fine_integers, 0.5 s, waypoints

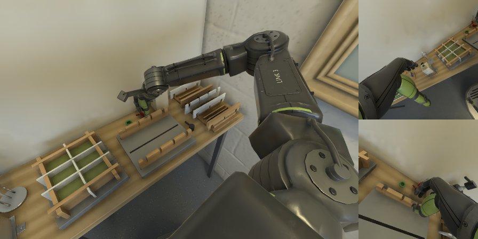R 537 -255 869, -1 4 -100, 100 -9 -1, 25, tips 15 27 124, 24 67 125, 6 67 125, -10 40 66, -21 39 59. L 250 260 1176, 0 0 -100, -100 0 0, 96, tips 15 12 123, 21 -106 124, 4 -106 125, -13 -107 122, -28 -104 102. Base. Head -41 47. Camera 81 -52 1337, 51 -45 -73, -66 -75 0
53722,-25507,86867,-22958,-20904,-376,2502,1509,2697,12402,2388,6686,12514,608,6712,12510,-968,4020,6570,-2115,3872,5948,25042,25992,117602,22206,-22208,14,9600,1504,1196,12309,2112,-10564,12424,398,-10617,12530,-1256,-10690,12154,-2816,-10436,10223,0,0,0,-7159,8224

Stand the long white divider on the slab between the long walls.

49023,-32698,88505,-22927,-21096,-325,1773,1551,3044,12355,2341,6535,12466,609,6554,12462,-979,4000,6534,-2100,3922,5856,24987,25964,117620,22212,-22214,20,9600,1503,1196,12309,2112,-10564,12424,398,-10617,12530,-1257,-10690,12154,-2816,-10435,10223,-9,-12,-2,-7157,8224
